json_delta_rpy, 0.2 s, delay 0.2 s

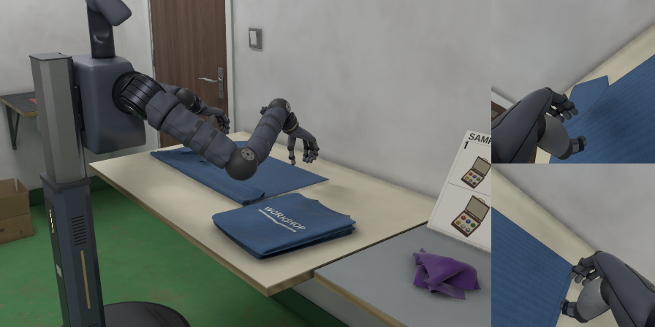R 613 -268 890, -1 -1 -100, 100 0 -1, 38, tips 15 20 124, 20 73 126, 4 73 126, -12 74 121, -28 76 109. L 598 213 888, 24 0 -97, -97 0 -24, 38, tips 15 -20 124, 21 -74 126, 4 -74 125, -12 -74 121, -28 -75 109. Base. Camera -570 -1620 1489, 55 77 -32, 81 -58 -2

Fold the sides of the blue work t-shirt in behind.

{"left": {"position": {"x": -10.8, "y": 0.4, "z": -0.4}}, "base": {"forward": 10.7, "left": 0.0, "turn_left": 0.0}}
